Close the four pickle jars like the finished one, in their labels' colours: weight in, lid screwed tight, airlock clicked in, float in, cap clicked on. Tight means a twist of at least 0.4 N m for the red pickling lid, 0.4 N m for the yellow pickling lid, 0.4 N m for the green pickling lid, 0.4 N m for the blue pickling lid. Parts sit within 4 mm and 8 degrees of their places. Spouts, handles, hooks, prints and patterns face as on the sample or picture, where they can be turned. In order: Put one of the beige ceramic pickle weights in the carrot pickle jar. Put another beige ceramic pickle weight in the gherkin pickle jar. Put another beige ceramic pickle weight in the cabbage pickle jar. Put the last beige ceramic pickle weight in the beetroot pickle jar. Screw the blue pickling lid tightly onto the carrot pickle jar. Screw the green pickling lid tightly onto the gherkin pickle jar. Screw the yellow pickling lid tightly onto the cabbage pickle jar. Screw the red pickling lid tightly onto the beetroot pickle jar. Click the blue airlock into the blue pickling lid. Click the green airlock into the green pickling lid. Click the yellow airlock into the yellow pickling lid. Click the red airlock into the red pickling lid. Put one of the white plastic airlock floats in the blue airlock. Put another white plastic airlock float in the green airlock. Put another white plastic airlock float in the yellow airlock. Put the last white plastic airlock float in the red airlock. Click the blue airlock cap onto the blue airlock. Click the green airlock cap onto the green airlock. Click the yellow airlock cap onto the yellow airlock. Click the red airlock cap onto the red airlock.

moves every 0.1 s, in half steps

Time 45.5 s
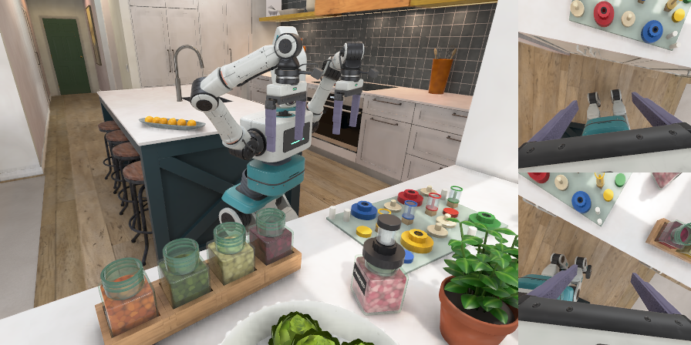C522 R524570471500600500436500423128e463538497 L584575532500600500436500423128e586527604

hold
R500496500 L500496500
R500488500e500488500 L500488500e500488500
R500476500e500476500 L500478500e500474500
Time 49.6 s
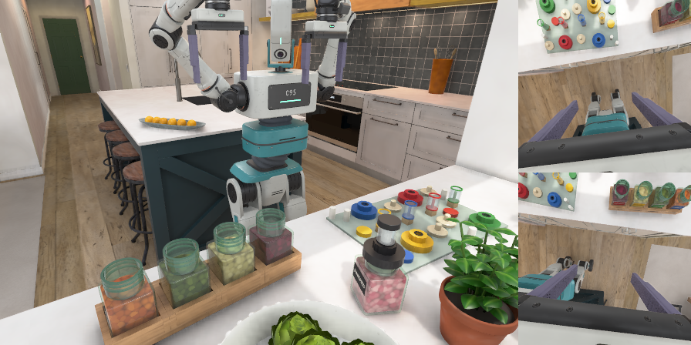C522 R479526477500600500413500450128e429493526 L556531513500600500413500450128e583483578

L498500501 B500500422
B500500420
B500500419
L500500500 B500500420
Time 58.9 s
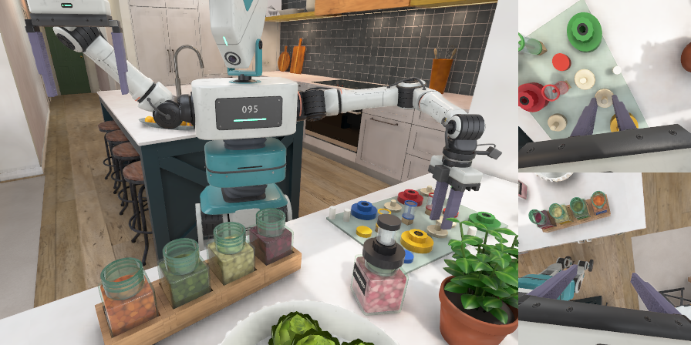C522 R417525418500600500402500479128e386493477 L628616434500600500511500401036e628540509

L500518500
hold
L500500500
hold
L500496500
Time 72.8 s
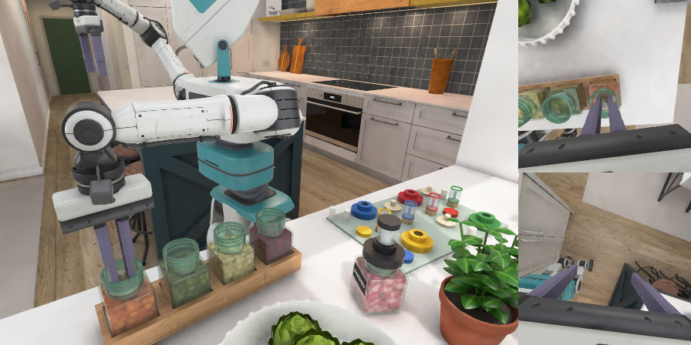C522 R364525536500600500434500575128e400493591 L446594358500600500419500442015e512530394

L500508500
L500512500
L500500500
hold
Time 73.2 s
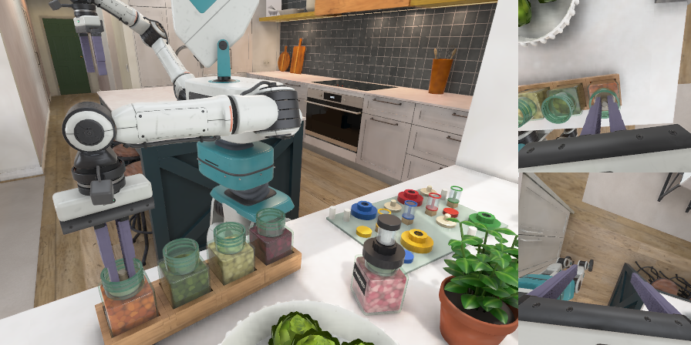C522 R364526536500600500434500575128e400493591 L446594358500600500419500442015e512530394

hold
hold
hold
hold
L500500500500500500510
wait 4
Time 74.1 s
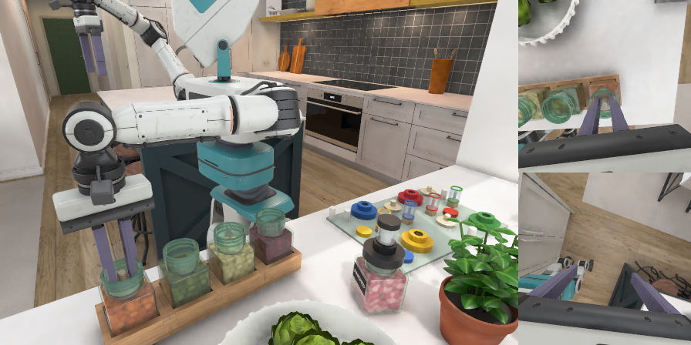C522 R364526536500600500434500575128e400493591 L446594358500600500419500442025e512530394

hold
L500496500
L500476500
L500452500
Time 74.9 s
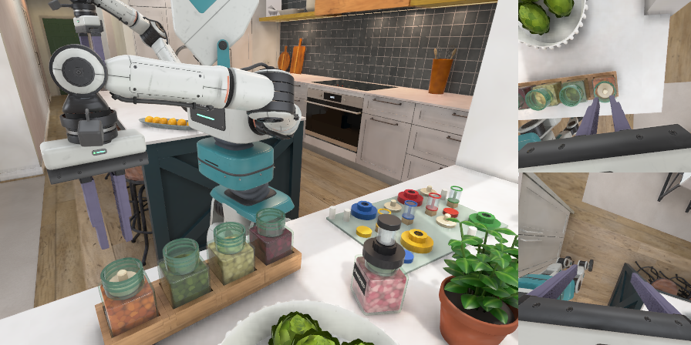C522 R364526536500600500434500575128e400493591 L446574361500600500419500442025e510523397

L487464559
L483488577
L484500572e514486505
L486502557
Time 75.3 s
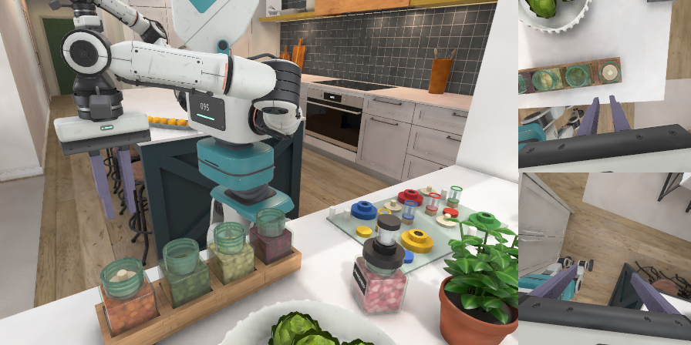C522 R364526536500600500434500575128e400493591 L443571376500600499419500442025e513519398

L492500533
L499500511
hold
hold
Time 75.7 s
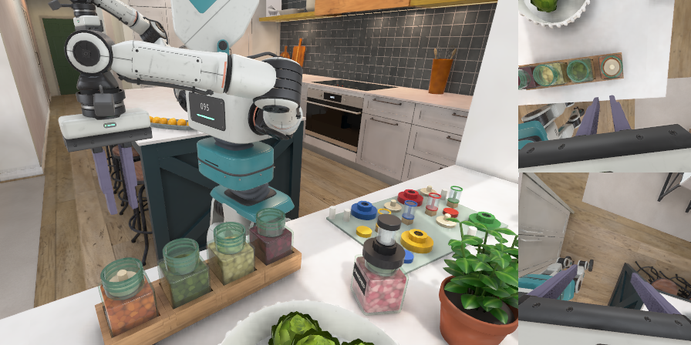C522 R364525536500600500434500575128e400493591 L442571379500600500419500442025e513518398

hold
B500500505
B500500513
B500500522
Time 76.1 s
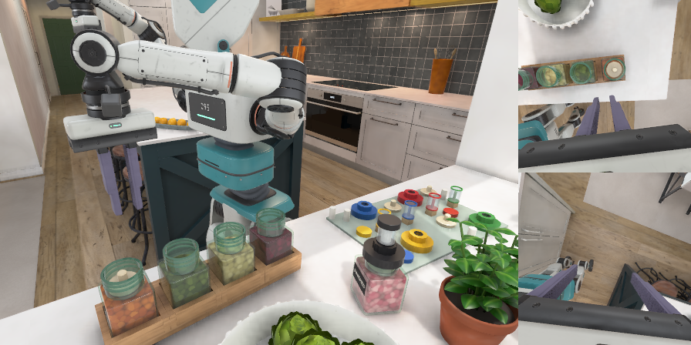C522 R364526532500600500432500573128e399493590 L446571378500600500420500439025e515519399

B500500530
R499500498 B500500538
L502500499 B500500546
R501500498 B500500553
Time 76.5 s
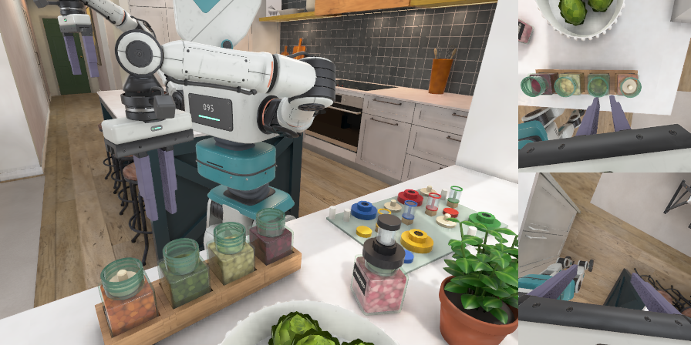C522 R363526516500600500423500564128e392493578 L465571373500600500429500430025e530519402

B500500560
L502500499 B500500565
B500500570
B500500574
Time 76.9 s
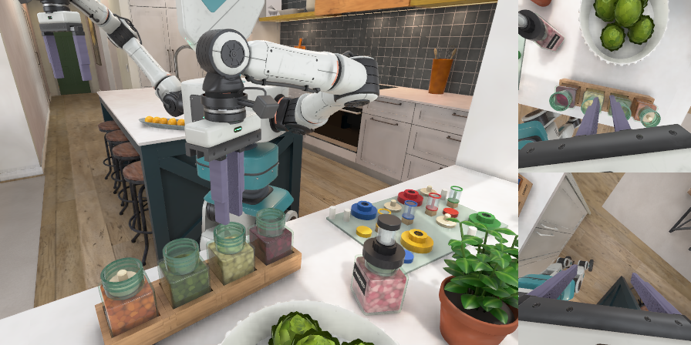C522 R367526490500600500412500547128e383493558 L496571371500600500445500417025e553519413

B500500577
B500500579
B500500580
B500500580
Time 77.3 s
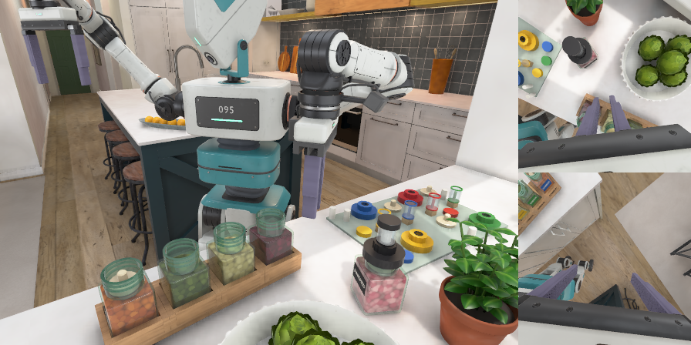C522 R379526461500600500403500524128e377493530 L533571377500600500467500406025e577519431

B500500579
B500500577
R500500500 B500500573
B500500569
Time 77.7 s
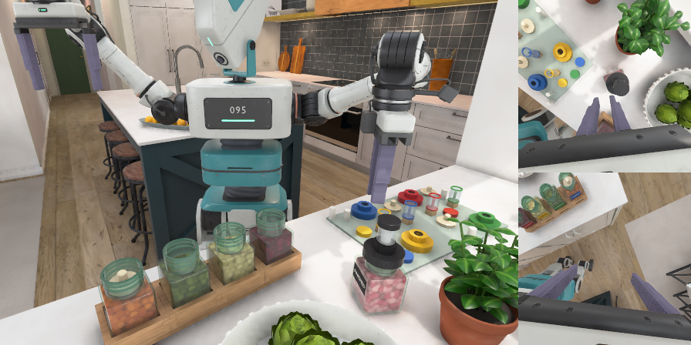C522 R396526436500600500400500501128e378493503 L565571391500600500490500401025e597519454

B500500565
B500500560
B500500553
B500500545
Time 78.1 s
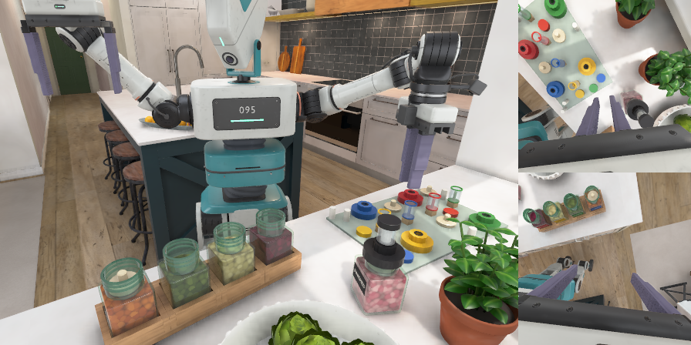C522 R411526423500600500401500485128e384493483 L586571405500600500506500400025e607519475

R498500501 B500500538
L498500499 B500500530
B500500521
R498500501 B500500512
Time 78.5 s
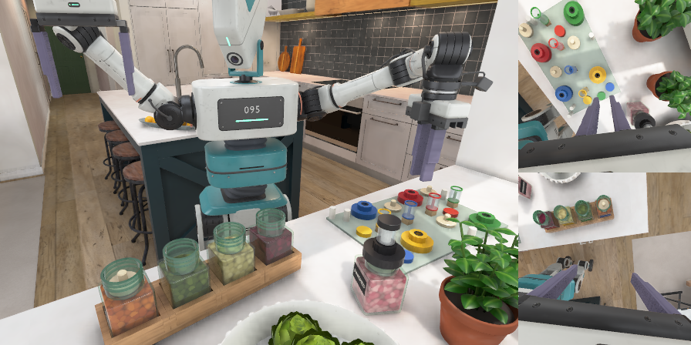C522 R422525415500600500403500475128e388493473 L597571415500600500516500401025e611519486

L498500499
R498500501
hold
hold
hold
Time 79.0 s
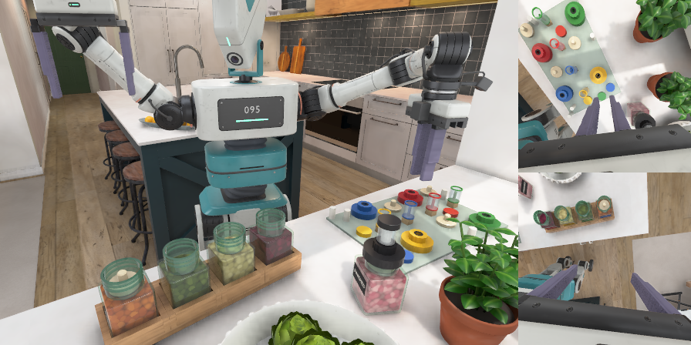C522 R422525415500600500403500475128e388493472 L597571415500600500516500401025e611519487

L506512523500500500511
L514526546500502500500
L522538567
L524544576
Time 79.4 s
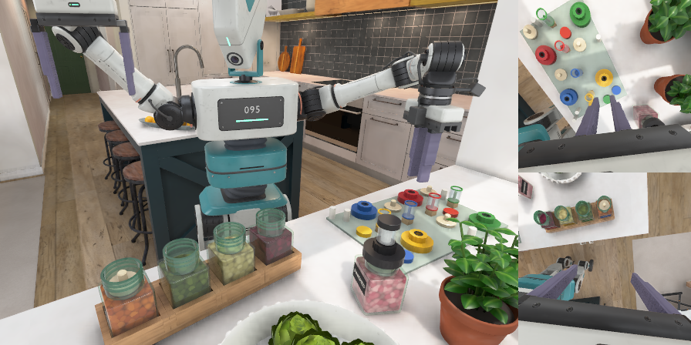C522 R422525415500600500403500474128e388493472 L599576424500600500515500401035e617522496

L525546580500502500500
L523546581
L523546581502502501500
L526546582502504501500
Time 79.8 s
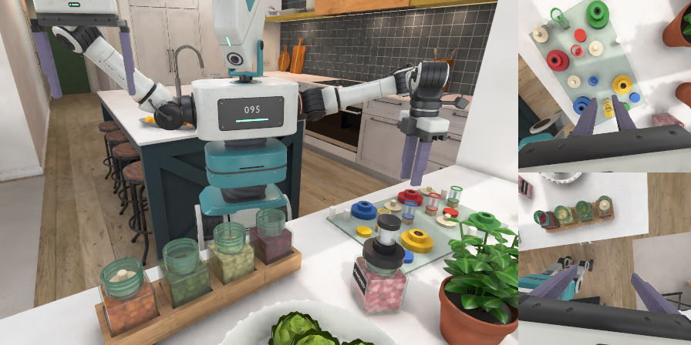C522 R422525415500600500403500474128e388493472 L604585439500600499514499401036e626531513

L526546582
L525546580502502499500
L524544576502502499500
L521542573
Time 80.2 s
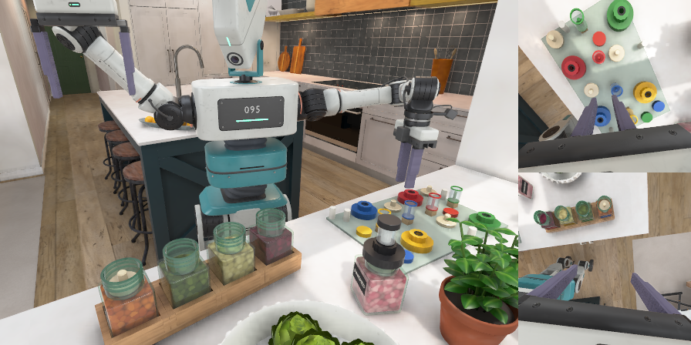C522 R422525415500600500403500474128e388493472 L611597459500600499511499401036e629543531

L517532558
L513522540
L506512521
hold
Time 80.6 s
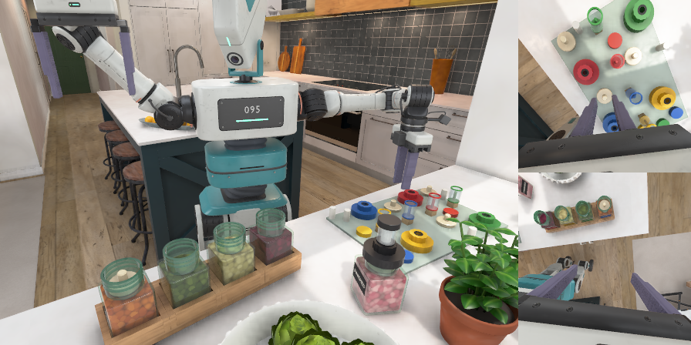C522 R422525415500600500403500474128e388493472 L614602468500600500511500401036e628550541

hold
hold
L489530499
L481558497
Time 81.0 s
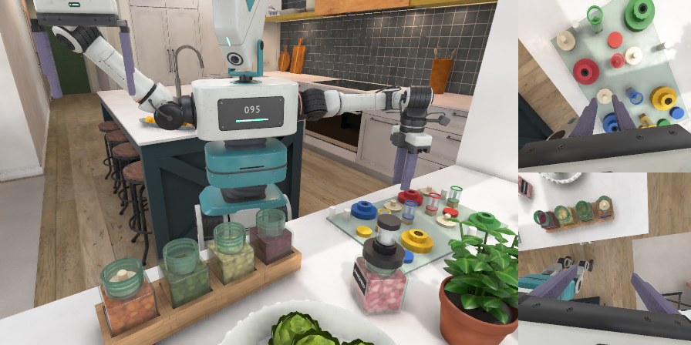C522 R422525415500600500403500474128e388493472 L613605468500600500511500401036e628550541

L485566498
L494560500
L500542500
L500524500
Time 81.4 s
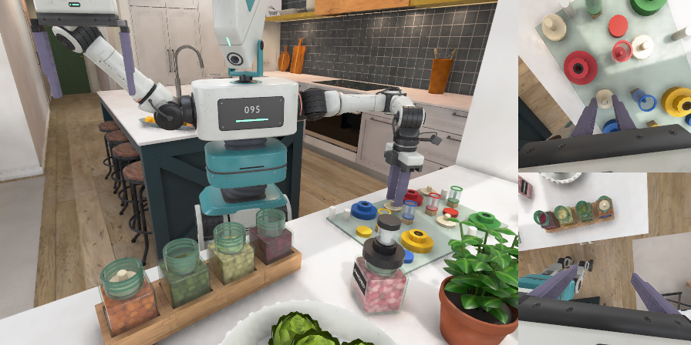C522 R422525415500600500403500474128e388493472 L611617468500600500511500401036e628551541

L500510500
hold
hold
L500500500500500500474
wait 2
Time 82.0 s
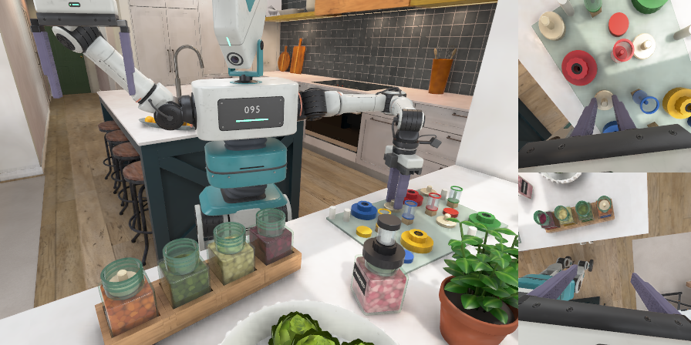C522 R422525415500600500403500474128e388493472 L611619468500600500511500401036e628552541

hold
hold
hold
hold
L500498500500500500494
L500498500500500500504
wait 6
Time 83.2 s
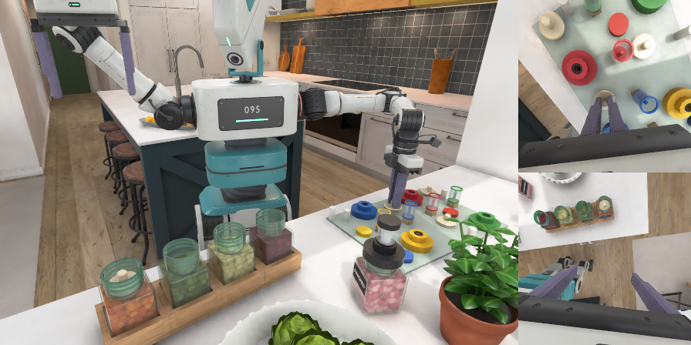C522 R422525415500600500403500474128e388493472 L611619468500600500511500401014e628552541

L500470500
L500438500
L497414497
L495404487500498500500
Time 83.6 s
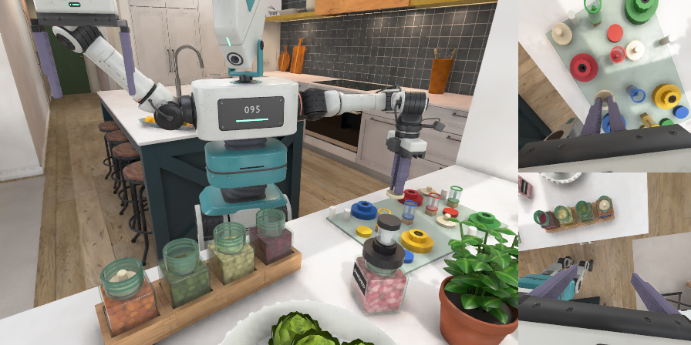C522 R422525415500600500403500474128e388493472 L610604467500600500512500401014e628550540

Re500500500 L481418458500492500500e506450445
L464440427502486499500
L458452412502482499500
L456460410500478500500
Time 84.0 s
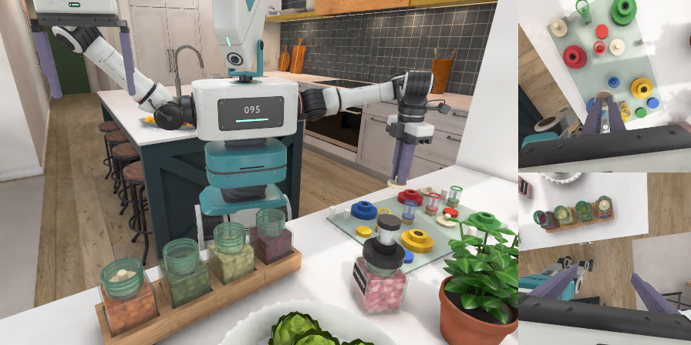C522 R422526415500600500403500474128e388493472 L603591452500600501523501403014e628537524

L456458410498476501500
L456458410498476501500
L457458408498474501500e463448415
L457458408498472501500e455452417
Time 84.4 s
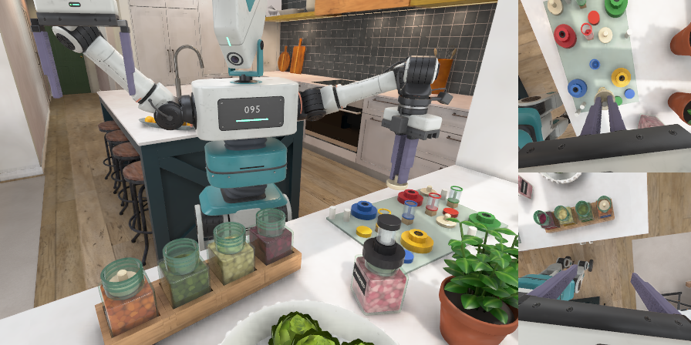C522 R422525415500600500403500474128e388493472 L593581432500600501542501409014e621524503

L458458410498474499500e450460418
L456458410498476499500e444468420
L456458410498478501500e436472422
L459460414498478501500
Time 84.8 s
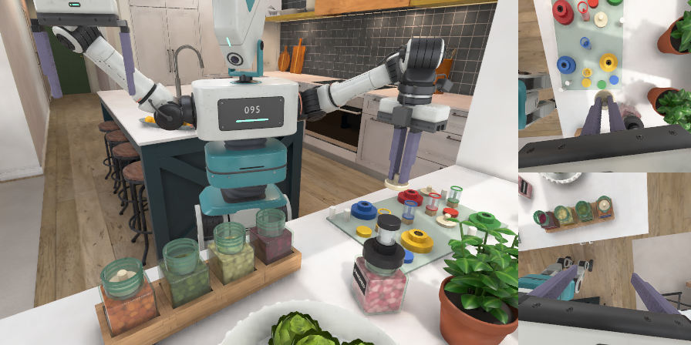C522 R422525415500600500403500475128e388493472 L583572412500600501558501419014e608516484

L466466426498482499500
L473472443498486499500
L486484469498492501500
hold
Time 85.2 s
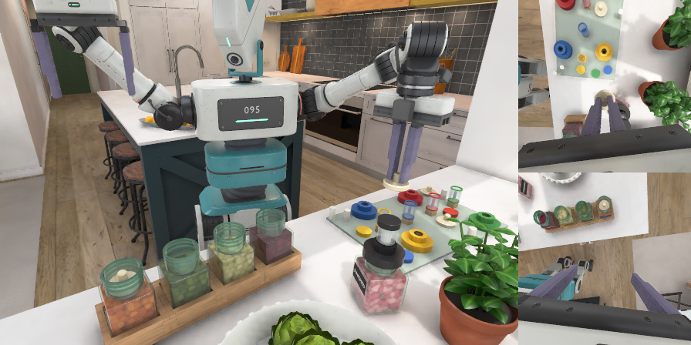C522 R421526415500600500403500474128e388494472 L577567402500600500565500424014e596514473

hold
hold
B500500499
B500500493
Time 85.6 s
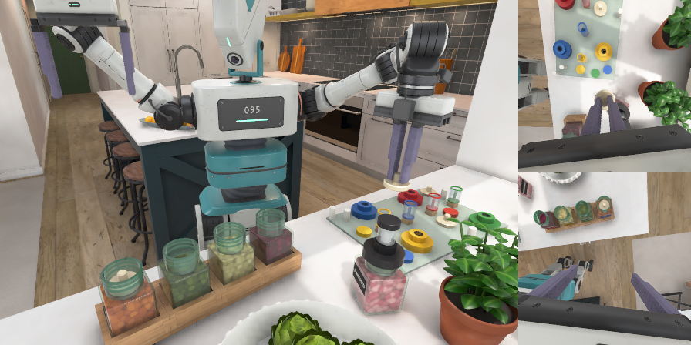C522 R421525415500600500403500475128e388494472 L577567402500600500565500424014e596515473

B500500482
B500500470
R496500501 L498500499 B500500458
B500500448
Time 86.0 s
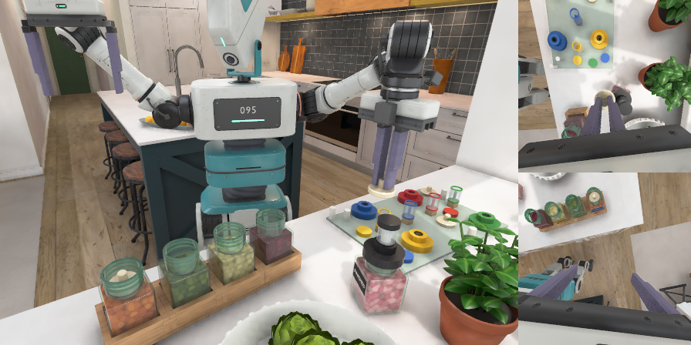C522 R413525422500600500401500483128e384494481 L567567395499600500558500419014e592515464

L498500499 B500500439
B500500433
R499500502 L498498501 B500500428
L498498501 B500500426
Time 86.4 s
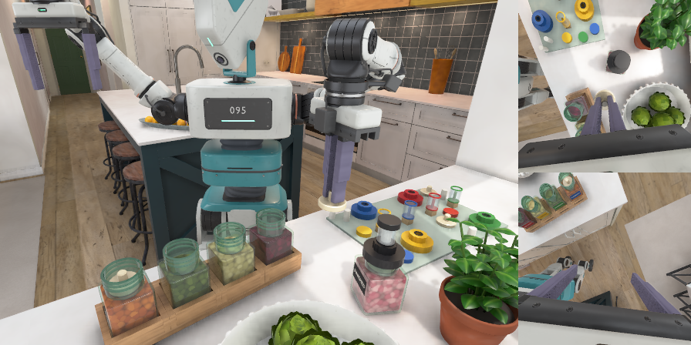C522 R391525443500600500400500506128e378494504 L535567380500600500538500407014e578515445

B500500425
R500500500 B500500427
B500500432
B500500438
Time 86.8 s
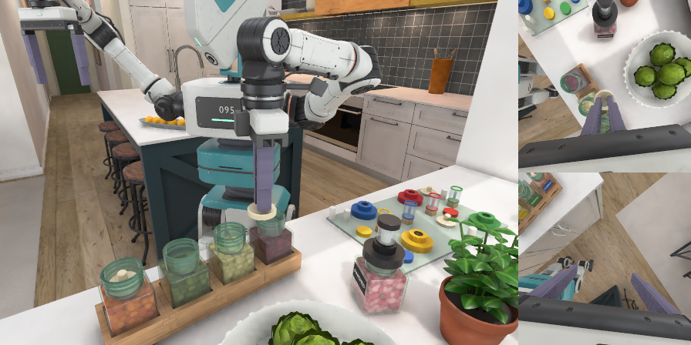C522 R376526466500600500404500528128e377494530 L503567374500600500517500401014e558515427

B500500446
B500500456
R501500498 L502500499 B500500467
B500500478
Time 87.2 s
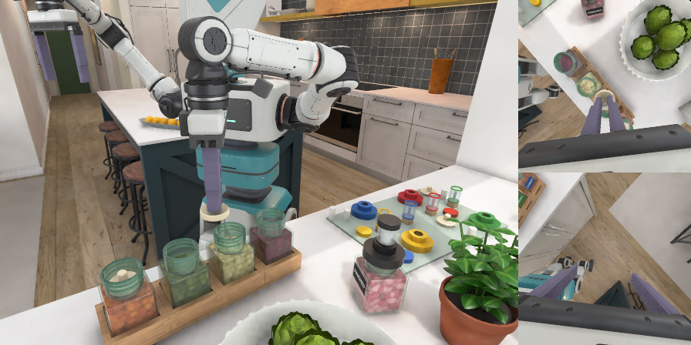C522 R370526481500600500408500540128e379494546 L484567374500600500504500400014e544515418

L504500499
R501500498
hold
hold
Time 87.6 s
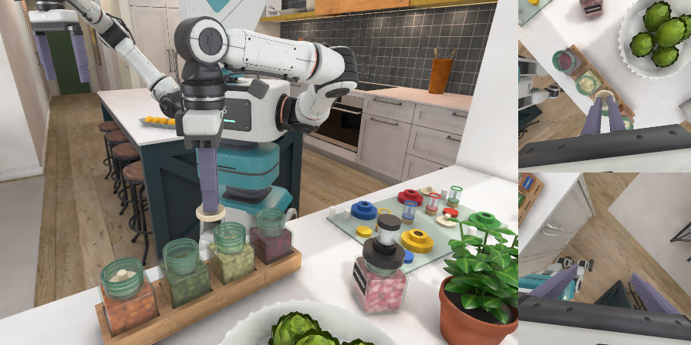C522 R370526481500600500408500540128e379494547 L484567373500600500503500400014e543515418

hold
L477514500
L454532500
L436546500
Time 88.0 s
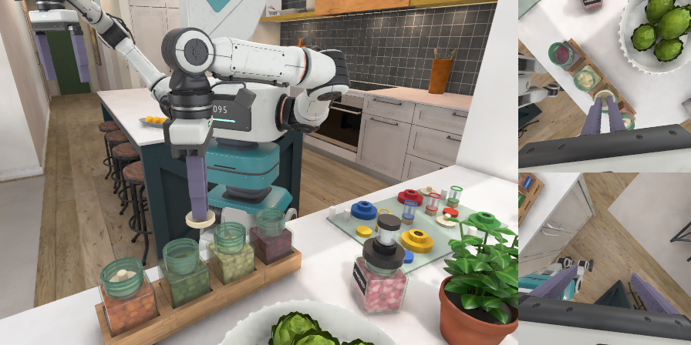C522 R370526481500600500409500540128e379494547 L477572373500600500503500400014e539516417

L432554499
L451556501
L475554498
L492546500
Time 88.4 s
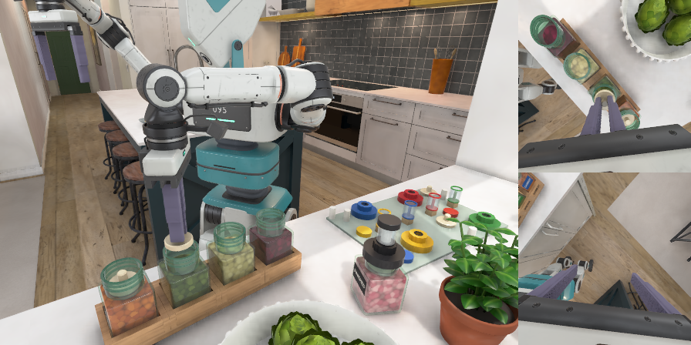C522 R370526481500600500409500540128e379494547 L468584374500600500503500400014e530522415

L500536500
L500530500
L500530500
L500530500
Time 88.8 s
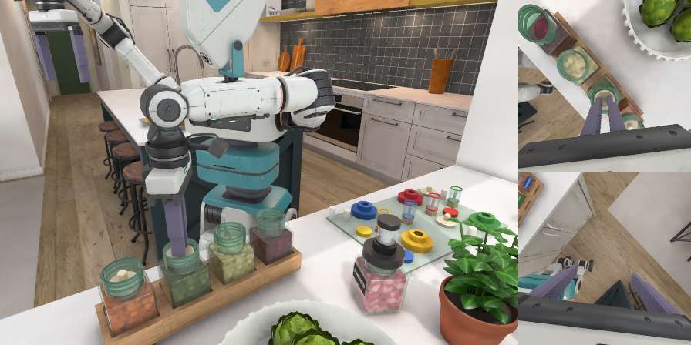C522 R370526481500600500409500540128e379494547 L468591374500600500503500400014e531525414

L500530500
L500518500
hold
hold
L500500500500500500510
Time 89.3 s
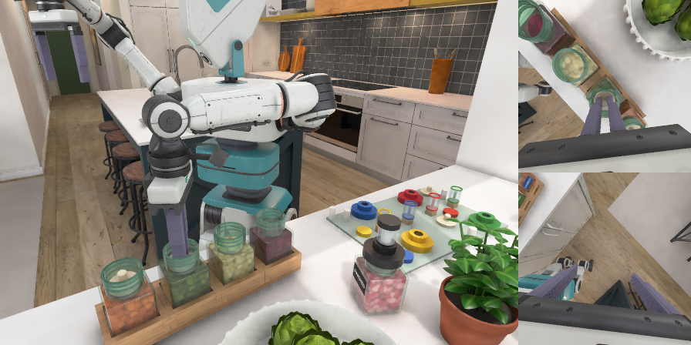C522 R370526481500600500409500540128e379494547 L468594374500600500503500400014e532526413

hold
hold
hold
L500486500
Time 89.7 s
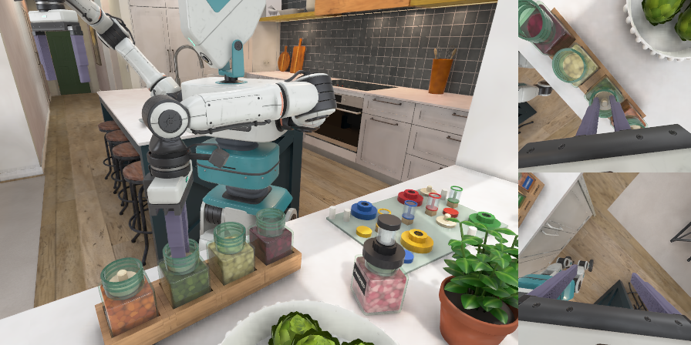C522 R370526481500600500409500540128e379494547 L468594374500600500503500400024e532526413

L500462500
L500438500
L500420500
L500418500
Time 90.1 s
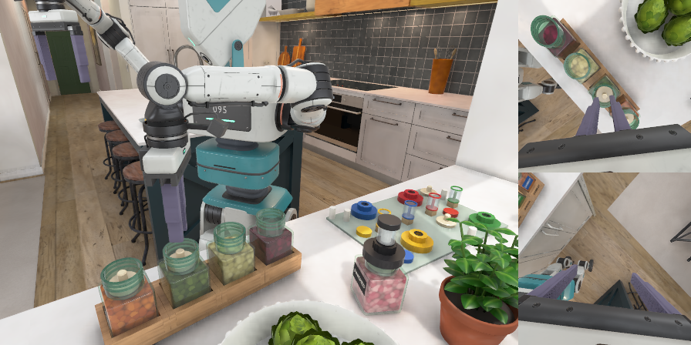C522 R370526481500600500409500540128e379494547 L468579373499600500503500400024e530522415

L500430500
L500454500e485476514
L500480500e492486508
hold
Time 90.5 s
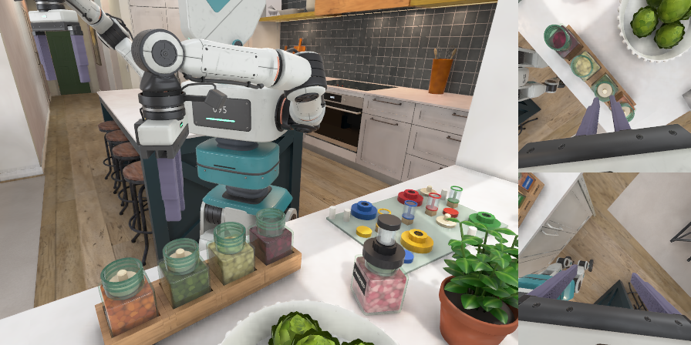C522 R370526481500600500409500540128e379494547 L468571374500600500503500400024e528517418

hold
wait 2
B500500503
L500500500 B500500510
B500500520
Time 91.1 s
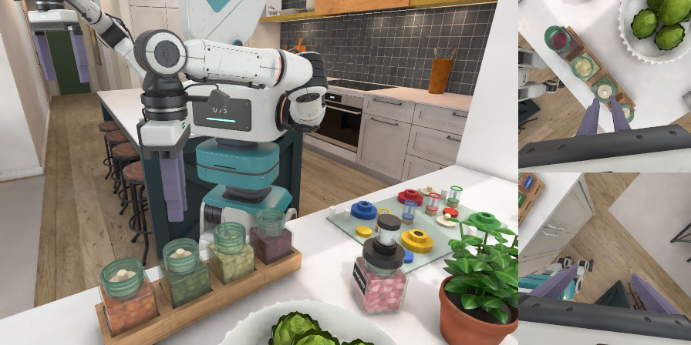C522 R370526480500600500408500539128e379494545 L470571373500600500505500400024e529517418

R501500498 L502500499 B500500531
B500500541
L504500499 B500500549
B500500557
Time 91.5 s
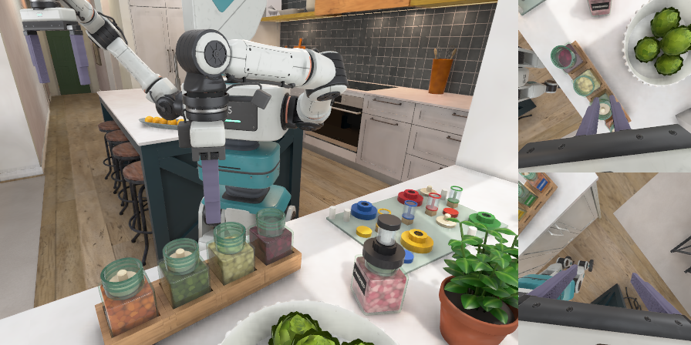C522 R376526465500600500404500528128e377494532 L488571372500600500517500401024e541517423

R502500499 B500500564
B500500570
B500500574
B500500576
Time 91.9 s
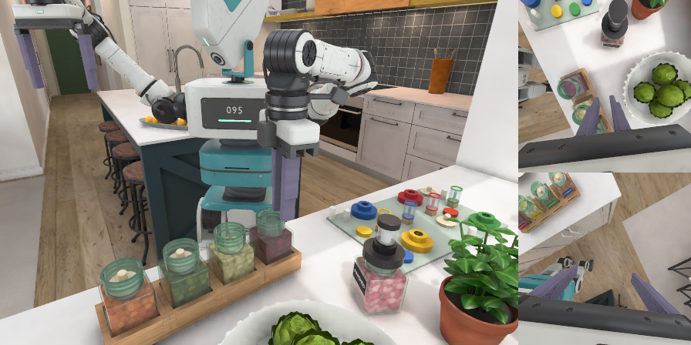C522 R391526442500600500400500507128e378493507 L520571375500600500537500407024e561517436

B500500577
B500500577
B500500576
B500500573
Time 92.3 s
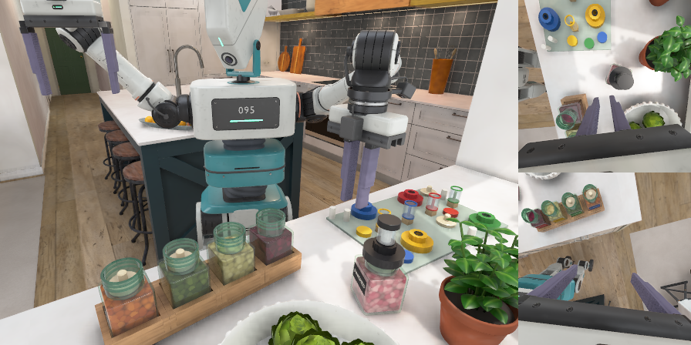C522 R413526421500600500401500483128e384493481 L554571386499600500558500419024e580517456

B500500568
R500500500 B500500562
B500500555
B500500547
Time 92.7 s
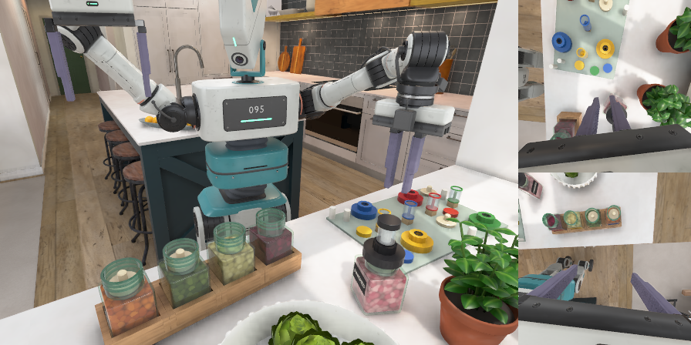C522 R434526408500600500407500464128e394493461 L579571401499600500573500431024e591517474

B500500538
R498500501 B500500528
L498500499 B500500518
B500500508
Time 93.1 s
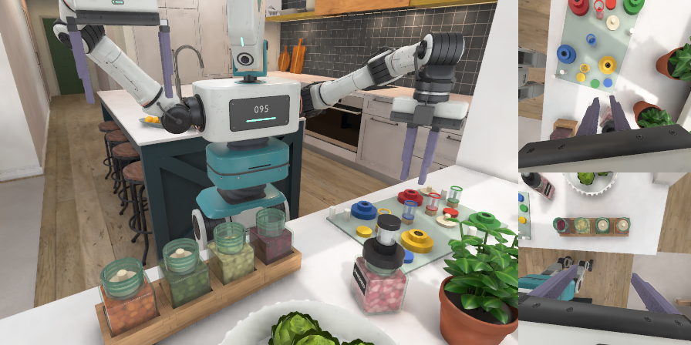C522 R444526404500600500410500456128e400493453 L590571409499600500579500438024e595517484

R496500499 L498500499
hold
hold
hold
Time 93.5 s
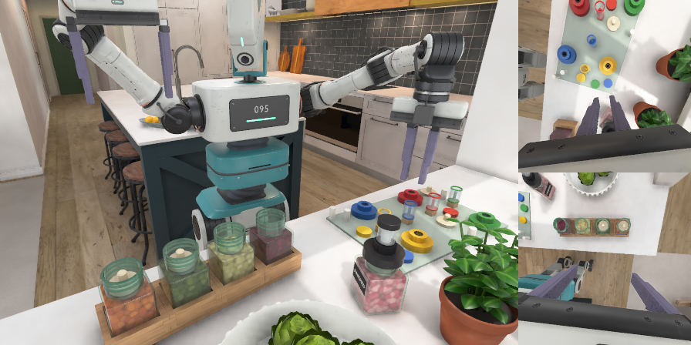C522 R444526403500600500410500456128e400494453 L590571410500600500579500439024e594517484

L523514517500496500511
L547528535500490500500
L565538549500488500500
L571542558500486500500
